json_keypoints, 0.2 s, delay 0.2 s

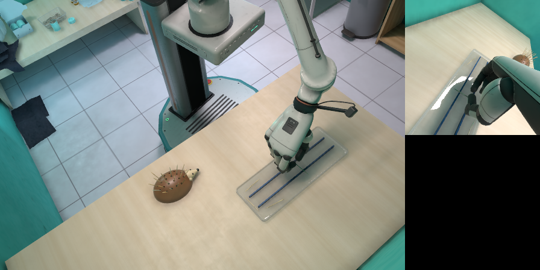R 623 -248 27, 14 9 -99, -9 -99 -10, 0, tips 24 53 155, 26 81 157, 9 62 105, -14 57 93, -31 56 84. Base. Camera 821 -728 954, -44 34 -83, 73 68 -11
{"arm": {"points": [606.7, -258.4, 145.5, 623.8, -237.6, 28.1, 622.0, -257.4, 26.1], "thumb": [24.2, 52.5, 154.8], "index": [25.6, 80.9, 157.0], "middle": [9.1, 61.8, 105.2], "ring": [-14.3, 57.3, 93.3], "little": [-30.6, 56.0, 84.3]}, "base": [0.0, 0.0, 0.000]}

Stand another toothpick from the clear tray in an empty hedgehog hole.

{"arm": {"points": [604.0, -256.3, 131.6, 623.5, -235.4, 14.6, 621.7, -255.2, 12.5], "thumb": [23.9, 52.1, 155.1], "index": [25.6, 80.3, 156.3], "middle": [8.9, 61.6, 105.4], "ring": [-14.2, 57.3, 93.1], "little": [-29.6, 55.0, 84.3]}, "base": [0.1, 0.2, 0.000]}
